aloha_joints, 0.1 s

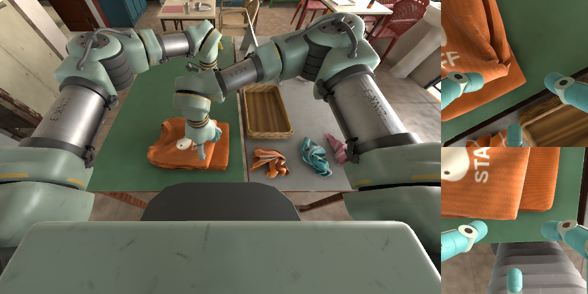R joints 99 3 -103 111 -119 91 23, 385 60 1023, 11 0 -99, -53 -85 -5, 64, tips 0 -40 147, 35 20 146, -35 20 147. L joints 95 9 -102 64 -115 93 29, 631 43 1034, 14 0 -99, 99 4 14, 71, tips 0 43 147, 38 -22 146, -38 -22 147. Torso joints 454. Base. Head 0 58. Camera 96 1 1474, 53 0 -85, 0 -100 0
[1.656, 0.161, -1.779, 1.114, -2.007, 1.615, 0.513, 0.50, 0.000, 0.043, 0.147, 0.038, -0.022, 0.146, -0.038, -0.022, 0.147, 1.737, 0.048, -1.806, 1.942, -2.080, 1.596, 0.408, 0.45, 0.000, -0.040, 0.147, 0.035, 0.020, 0.146, -0.035, 0.020, 0.147, 0.454, 0.000, 0.000, 0.000, -0.001, 1.012]

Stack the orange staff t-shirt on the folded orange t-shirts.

[1.643, 0.161, -1.778, 1.112, -2.014, 1.607, 0.517, 0.51, 0.000, 0.043, 0.147, 0.038, -0.022, 0.146, -0.038, -0.022, 0.147, 1.735, 0.044, -1.826, 1.939, -2.077, 1.572, 0.419, 0.45, 0.000, -0.040, 0.147, 0.034, 0.020, 0.146, -0.035, 0.020, 0.147, 0.438, 0.000, 0.000, 0.000, -0.003, 1.010]
